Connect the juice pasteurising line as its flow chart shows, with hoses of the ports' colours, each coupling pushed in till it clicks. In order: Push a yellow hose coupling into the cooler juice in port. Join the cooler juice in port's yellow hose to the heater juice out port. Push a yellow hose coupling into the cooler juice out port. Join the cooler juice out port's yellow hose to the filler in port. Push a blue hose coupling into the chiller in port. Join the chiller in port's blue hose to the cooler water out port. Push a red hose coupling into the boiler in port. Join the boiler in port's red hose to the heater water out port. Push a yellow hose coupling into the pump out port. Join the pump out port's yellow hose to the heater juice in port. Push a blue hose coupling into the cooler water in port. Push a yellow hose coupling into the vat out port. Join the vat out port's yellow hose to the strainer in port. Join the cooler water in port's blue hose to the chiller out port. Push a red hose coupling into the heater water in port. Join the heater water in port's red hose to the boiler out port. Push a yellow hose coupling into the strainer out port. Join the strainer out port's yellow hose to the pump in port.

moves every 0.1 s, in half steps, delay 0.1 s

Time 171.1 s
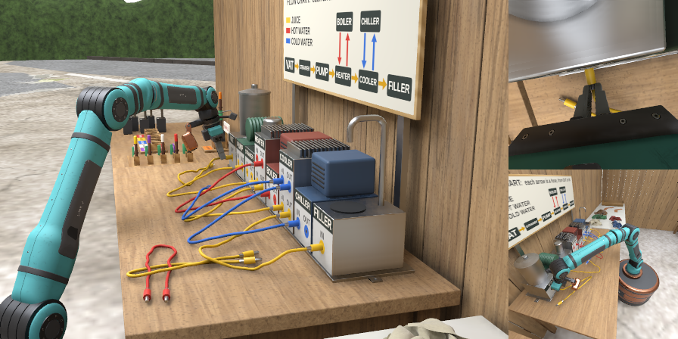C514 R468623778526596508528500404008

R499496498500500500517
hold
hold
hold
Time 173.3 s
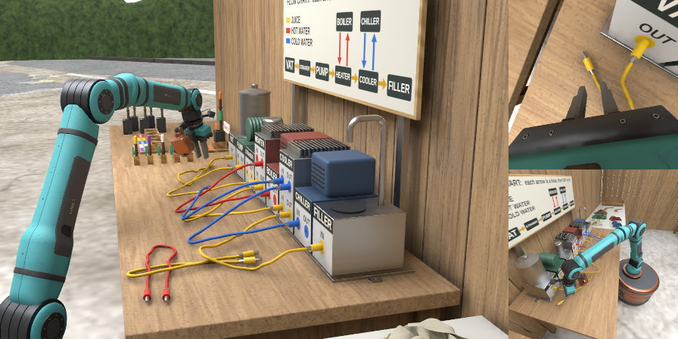C514 R449622782517595525583500444025

R513532512502500501500
R518548517
R515552519
R511544513
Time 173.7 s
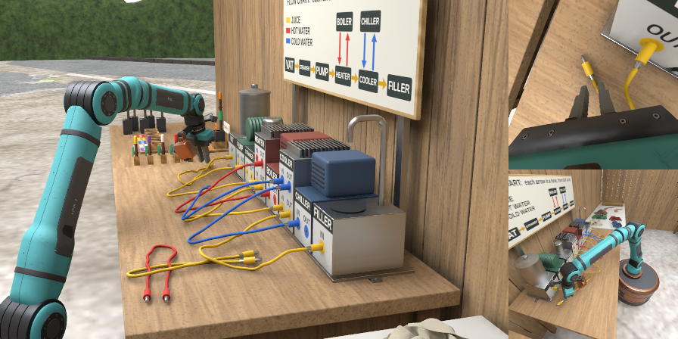C514 R452629785517595525583500444018

R507536510
hold
R502508501
hold
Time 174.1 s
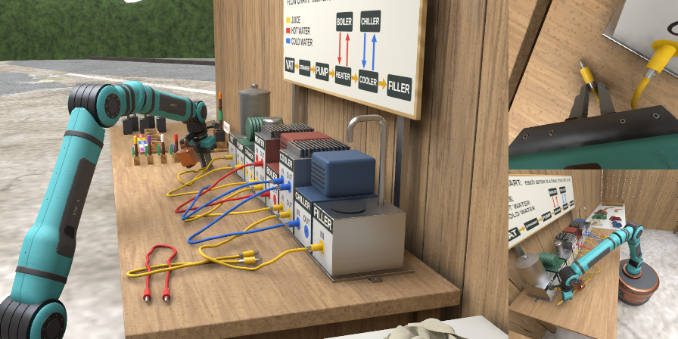C514 R453634786517595525583500444018

hold
hold
R499496498500500500482
hold
hold
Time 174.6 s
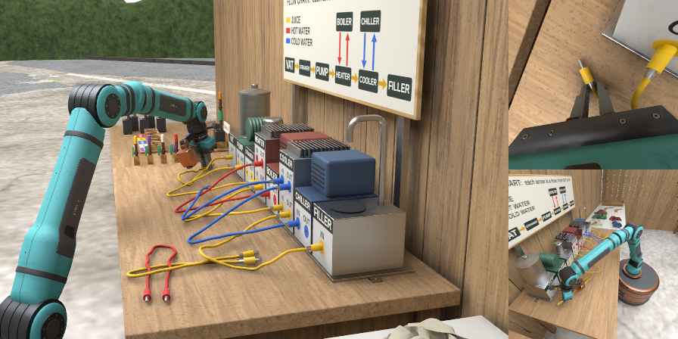C514 R453634786517595525583500444008

hold
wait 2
R499484498
R495466495500502500500
R486436482500510500500
